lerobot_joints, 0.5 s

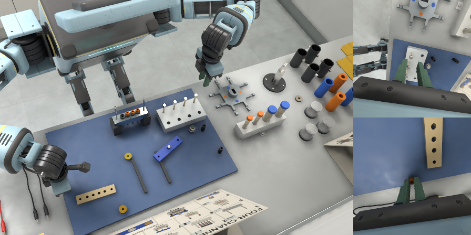R joints 135 58 -103 105 94 -85 -39, 513 -323 30, 0 0 -100, 100 -9 0, 12. L joints 147 56 -89 119 -68 101 -30, 425 253 181, 0 0 -100, 100 -9 0, 24. Torso joints 300. Base. Camera 943 -278 1066, -41 34 -85, 50 86 11
{"right_j1.pos": 134.6, "right_j2.pos": 58.4, "right_j3.pos": -103.3, "right_j4.pos": 104.8, "right_j5.pos": 94.5, "right_j6.pos": -84.8, "right_j7.pos": -39.0, "right_grip.pos": 11, "left_j1.pos": 147.4, "left_j2.pos": 56.2, "left_j3.pos": -89.1, "left_j4.pos": 119.0, "left_j5.pos": -68.3, "left_j6.pos": 101.4, "left_j7.pos": -30.2, "left_grip.pos": 22, "t1.pos": 300.4, "forward.pos": 0.0, "left.pos": 0.0, "turn_left.pos": 0.0}

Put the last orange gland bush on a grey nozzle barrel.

{"right_j1.pos": 136.7, "right_j2.pos": 57.2, "right_j3.pos": -102.2, "right_j4.pos": 105.1, "right_j5.pos": 96.4, "right_j6.pos": -87.1, "right_j7.pos": -37.6, "right_grip.pos": 8, "left_j1.pos": 147.3, "left_j2.pos": 56.3, "left_j3.pos": -89.2, "left_j4.pos": 119.0, "left_j5.pos": -68.3, "left_j6.pos": 101.4, "left_j7.pos": -30.3, "left_grip.pos": 22, "t1.pos": 300.8, "forward.pos": -0.1, "left.pos": 0.2, "turn_left.pos": 0.0}
